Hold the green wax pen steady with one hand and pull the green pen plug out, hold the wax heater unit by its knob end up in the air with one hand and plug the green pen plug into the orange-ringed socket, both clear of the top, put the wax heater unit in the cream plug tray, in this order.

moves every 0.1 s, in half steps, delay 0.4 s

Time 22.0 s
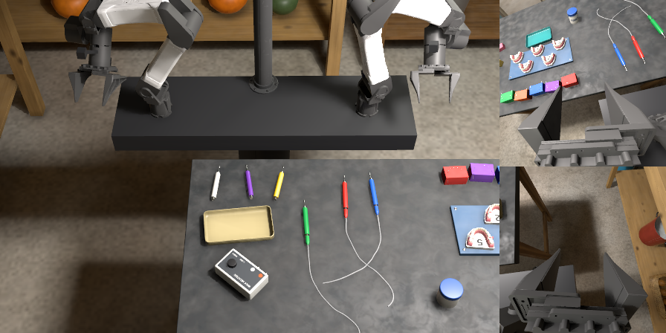C552 R389827563490578439402504521075 L617827566500568427402514512075

hold
R507498497503494502500 L500498496500506496500
R517496492506486506500 L497494489501514487500
R530494485512472512500 L495494478503526476500
R546494479517458515500 L492494467502540466500
R558498470519444519500 L486494454503554457500
R571502461521434522500 L479494445500564451500
R578504454522426525500 L475496438499572448500
R578502449522424530500 L475500433498576450500
R577504444519424530500 L475500433495578450500
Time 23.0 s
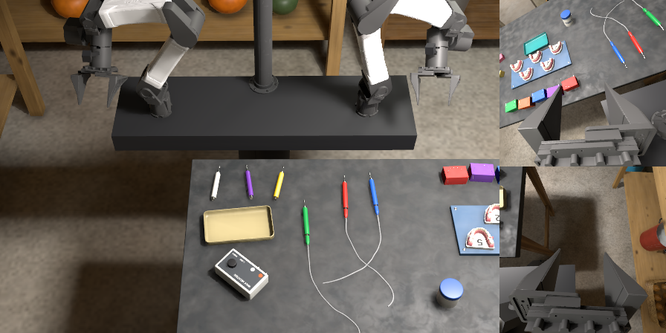C552 R393827561496581442400500508075 L615827563497569427406522525075

R580508439517424529500 L474500435495578450500
R585510437515424530500 L473502437492578451500
R589510435512424531500 L473502437491578450494
R593514432510424534500 L473502437488578451500
R599516429507424535500 L474500435485578451491
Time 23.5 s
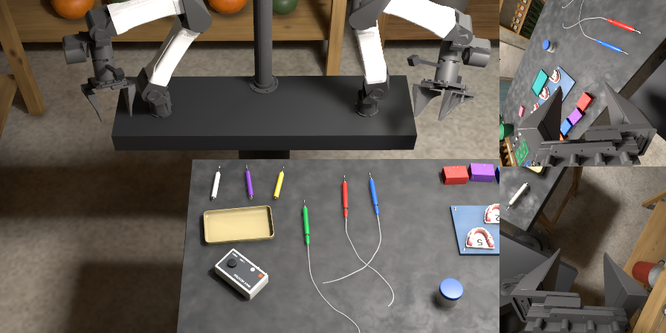C552 R409829551509590458412488454075 L610827550484571432443550565075

R607520429504424535500 L473500432484578453500
R614520429500422535500 L473500432483578452495
R621524429500422535500 L472502434481580454500
R627528430497422536500 L472500434479580454495
R633530431495422535500 L472500431478580456500
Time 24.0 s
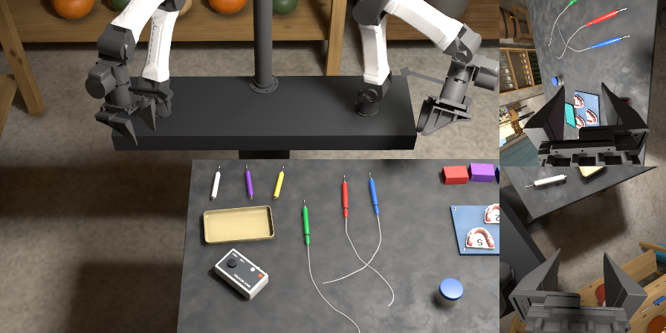C552 R429832538509596474457481412075 L603827537472573438507566575064

R639534437491422534500 L473500432475580457495
R647538440489422533500 L472502434475580457500
R654542444489422533500 L472502438474580458495
R658546451487424532500 L469502439475580461500
R659550459484424530500 L469502439474580463495
